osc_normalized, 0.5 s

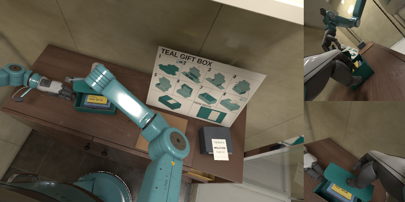R 523 85 160, -13 32 -94, 98 20 -7, 17, tips 16 25 124, 15 69 125, 7 44 74. L 467 188 55, 8 -51 -86, -12 85 -52, 13, tips 15 -27 125, 16 -66 125, 7 -43 74. Base. Camera 211 -199 797, 43 5 -90, 28 -96 8

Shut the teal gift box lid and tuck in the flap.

[-0.126, -0.025, -0.171, 0.023, -0.124, -0.001, 0.63, -0.004, -0.004, 0.006, 0.003, -0.003, 0.006, 0.000, 0.000, 0.000, 0.000, 0.000, 0.000, 0.000, 0.000, 0.000, 1.00, 0.000, 0.000, 0.000, 0.000, 0.000, 0.000, 0.000, 0.000, 0.000, 0.000, 0.000, 0.000]
